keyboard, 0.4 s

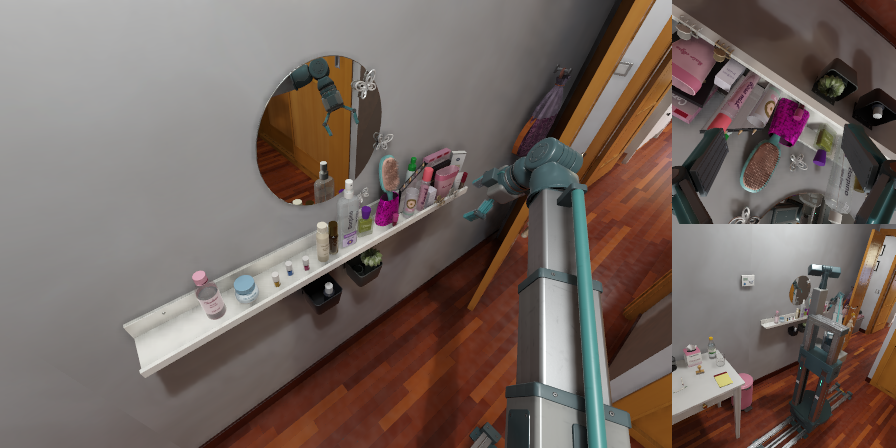R 363 480 623, -28 82 50, -38 38 -84, 96. Base. Head 52 42. Camera 1593, 0 67 74, 100 0 0

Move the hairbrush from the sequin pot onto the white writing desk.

> a53 f10 w32 k1 e10 j12
